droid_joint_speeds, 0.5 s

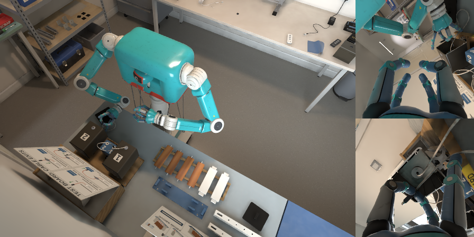R joints 51 30 -115 109 -45 -113 30, 400 -165 114, 100 -3 3, 3 100 -1, 2, tips 0 -8 110, 86 0 117, 0 7 111, -81 0 119. L joints 4 36 -26 137 88 -43 -33, 289 52 284, 15 -99 -7, -19 4 -98, 29, tips 0 21 123, 22 0 123, 0 -21 123, -22 0 123. Torso joints 469. Base. Camera 773 596 1337, -46 -26 -85, -51 86 2

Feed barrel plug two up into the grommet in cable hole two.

[0.00, 0.01, 0.00, 0.00, -0.03, 0.01, -0.01, 1.00, 0.000, 0.000, 0.000, 0.003, 0.000, -0.002, 0.000, -0.002, -0.002, 0.000, 0.000, 0.000, 0.00, 0.00, 0.00, 0.00, 0.00, 0.00, 0.00, 0.77, 0.000, 0.000, 0.000, 0.000, 0.000, 0.000, 0.000, 0.000, 0.000, 0.000, 0.000, 0.000, 0.000, 0.000, 0.000, 0.000]
